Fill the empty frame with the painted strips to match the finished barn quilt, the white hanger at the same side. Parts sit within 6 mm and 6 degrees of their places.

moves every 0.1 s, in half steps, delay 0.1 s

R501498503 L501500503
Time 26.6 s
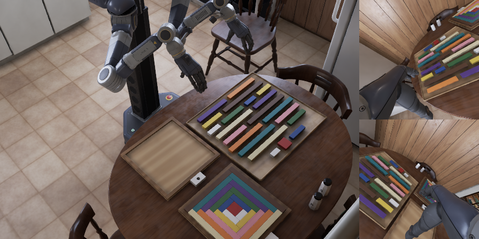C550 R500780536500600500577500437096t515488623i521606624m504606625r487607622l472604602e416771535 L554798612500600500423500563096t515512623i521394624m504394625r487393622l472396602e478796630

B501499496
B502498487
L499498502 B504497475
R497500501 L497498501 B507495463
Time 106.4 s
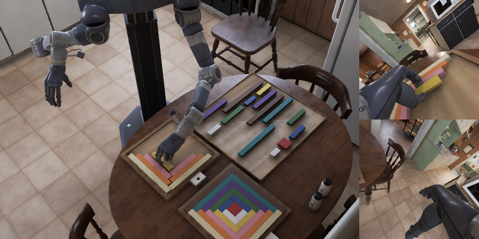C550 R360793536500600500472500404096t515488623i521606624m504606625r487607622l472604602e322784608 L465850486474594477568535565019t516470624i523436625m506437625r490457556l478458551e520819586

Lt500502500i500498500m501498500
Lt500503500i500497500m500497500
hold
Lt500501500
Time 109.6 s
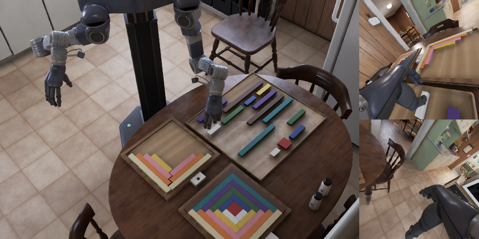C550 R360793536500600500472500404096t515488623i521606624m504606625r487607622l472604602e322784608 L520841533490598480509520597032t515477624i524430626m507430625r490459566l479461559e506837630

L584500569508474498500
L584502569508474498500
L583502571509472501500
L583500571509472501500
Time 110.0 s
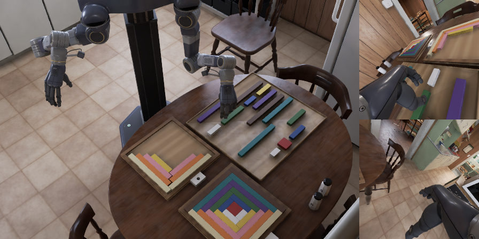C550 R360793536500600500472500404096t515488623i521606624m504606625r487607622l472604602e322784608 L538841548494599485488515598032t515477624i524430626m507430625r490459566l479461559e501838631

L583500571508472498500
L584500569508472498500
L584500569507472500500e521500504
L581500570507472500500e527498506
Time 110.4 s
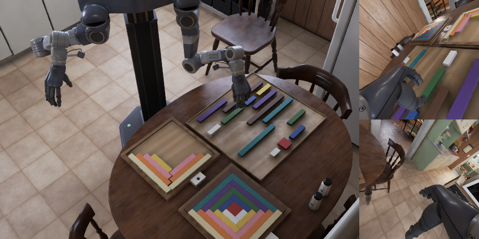C550 R360793536500600500472500404096t515488623i521606624m504606625r487607622l472604602e322784608 L556841564497599489467509594032t515477624i524430626m507430625r490459566l479461559e503837631

L581500570508472498500
L582500568508472498500
L582500568507472500500
L577502565507472500500
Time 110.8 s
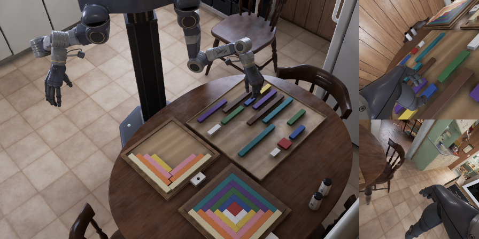C550 R360793536500600500472500404096t515488623i521606624m504606625r487607622l472604602e322784608 L574841579499600495448504585032t515477624i524430626m507430625r490459566l479461559e510837632

L567504558507476500500
L555506548506482499500
L541510536504486498500
L526512522503490499500
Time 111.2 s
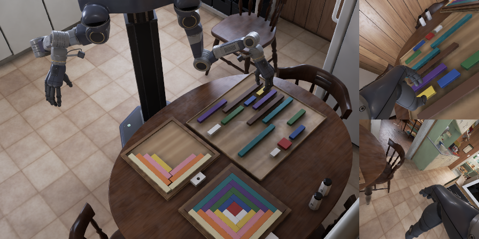C550 R361793536500600500472500404096t515488623i521606624m504606625r487607622l472604602e322784608 L588843591499600499435501576032t515477624i524430626m507430625r490459566l479461559e515836633

L512512510
L504506505
hold
L499500502
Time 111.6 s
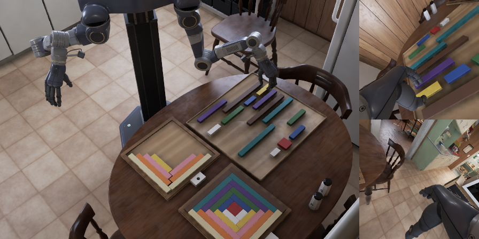C550 R361793536500600500472500404096t515488623i521606624m504606625r487607622l472604602e322784608 L591845593499600500432500574032t515477624i524430626m507430625r490459566l479461559e515835633

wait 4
L498500499
hold
L499500502
hold
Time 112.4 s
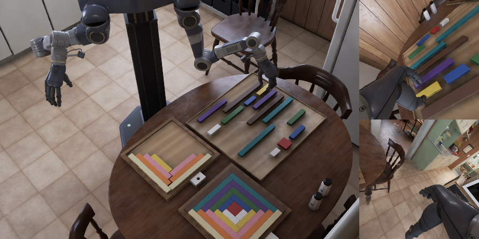C550 R361793536500600500472500404096t515488623i521606624m504606625r487607622l472604602e322784608 L590845592499600500432500574032t515477624i524430626m507430625r490459566l479461559e515836633

hold
L500512507500498500500
L501526510499496497500
L500528507
L499524504t500496500i500505500m499505500
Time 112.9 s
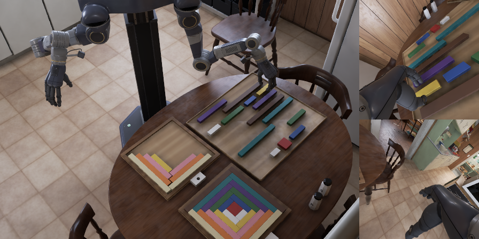C550 R361793536500600500472500404096t515488623i521606624m504606625r487607622l472604602e322784608 L590849593500600500431501573032t515477624i524430626m507430625r490459566l479461559e511836633

L501518503t500495500i500506500
L501512503t500495500i500506500m500505500
Lt500496500i500505500m500505500
Lt500501500i500501500m500501500
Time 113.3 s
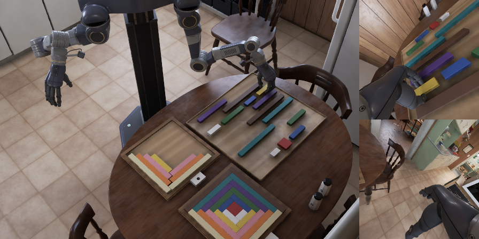C550 R361793536500600500472500404096t515488623i521606624m504606625r487607622l472604602e322784608 L590852594501600500431501573022t515472624i524435626m506435626r490459566l479461559e509837633

Lt501493498i499504498m500503498r500500499
Lt501485496i499507498m500506497r500500497l500500498
Lt502480494i499509497m500508497l501500497
L499490502i499509497r500500497
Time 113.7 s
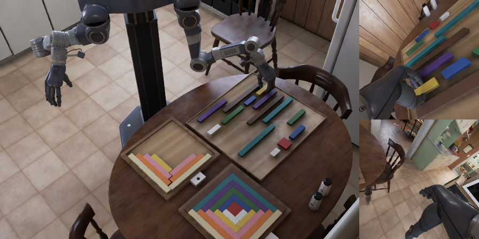C550 R361793536500600500472500404096t515488623i521606624m504606625r487607622l472604602e322784608 L590852594501600500431501572019t515471624i524437625m506437625r490459564l479461558e509837633

L498478499t502481494i498511497m499509497r500500497l501499497
L491460492r500500497
L477450480498500499500r500500497l500500498
L453458459497500498500r500500497l500500498
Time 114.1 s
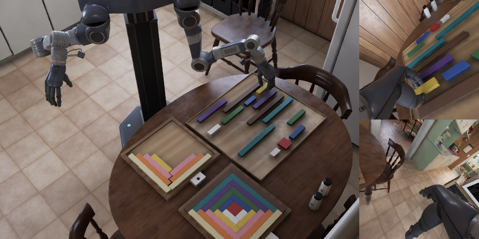C550 R361793536500600500472500404096t515488623i521606624m504606625r487607622l472604602e322784608 L589846592501600500431501572018t515470624i523437626m506437625r490459561l479460555e512836633

L432474439495500497500
L422488429495500497500
L420496428493500496500r499499498l500499498
L420500428493500496500
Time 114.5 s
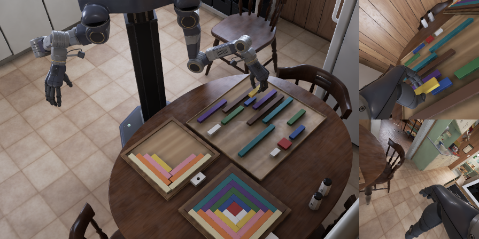C550 R360793536500600500472500404096t515488623i521606624m504606625r487607622l472604602e322784608 L574841579504600496431505572018t515471624i523437626m506437625r490460558l479460553e502838631

L420500428493500496500
L420500428494500494500i499510497r500499499l500499499
L420500428494500494500
L421500427493502496500
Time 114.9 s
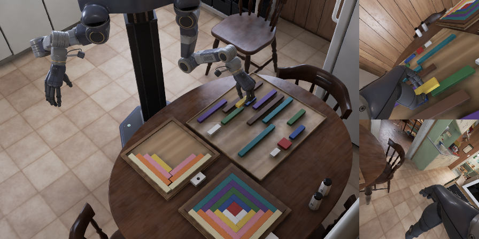C550 R360793536500600500472500404096t515488623i521606624m504606625r487607622l472604602e322784608 L557841562508599492431511572018t515471624i524437626m506437625r490458556l478459551e494838633

L421500427493502496500
L420500428493500496500t501482495r500499500
L420500428493500496500
L421500427493500496500e559498476
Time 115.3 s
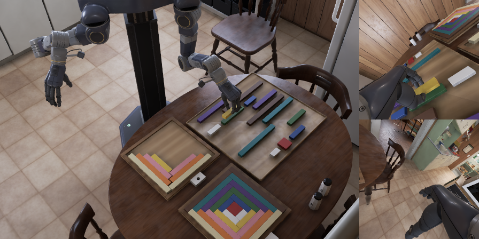C550 R360793536500600500472500404096t515488623i521606624m504606625r487607622l472604602e322784608 L540841545512598488432517572019t515471624i524437626m506437625r490458556l478458551e498838633

L421500427493500496500
L424500431495500497500t502483495i499509497m500507497
L420500428495500497500t502484495
L421500427493500496500i499508497
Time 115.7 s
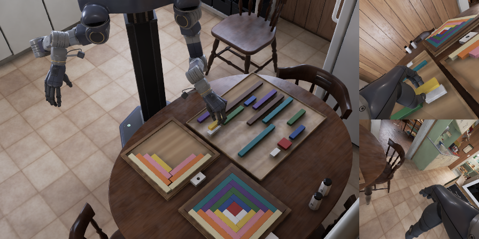C550 R360793536500600500472500404096t515488623i521606624m504606625r487607622l472604602e322784608 L522841529516597484433523571019t515471624i524438626m506437625r490457556l478458551e513835621

L421498427492500497500
L420498428492500497500
L420500428493500496500
L420500428493500496500t502482494i498509497m500508497
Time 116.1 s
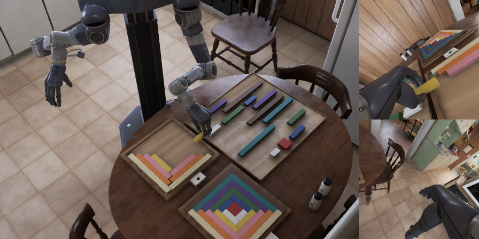C550 R360793536500600500472500404096t515488623i521606624m504606625r487607622l472604602e322784608 L505841512520596479434529569019t515471624i524437625m506437625r490457556l478458551e517829600

L422498429495502497500e476456410
L426500434495502497500
L436504441495500497500t502481494i499510497m499509497
L447508453495500497500
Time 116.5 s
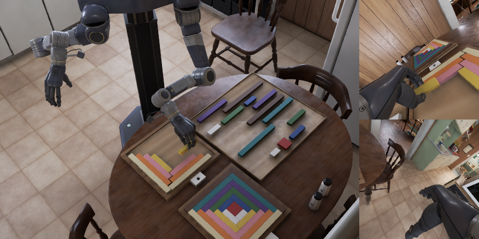C550 R360793536500600500472500404096t515488623i521606624m504606625r487607622l472604602e322784608 L488842496523594476435534568018t515470624i523437625m507437625r490457556l478458551e509820583

L459510464m499509496
L477512480
L491512492497502501500
L498506499
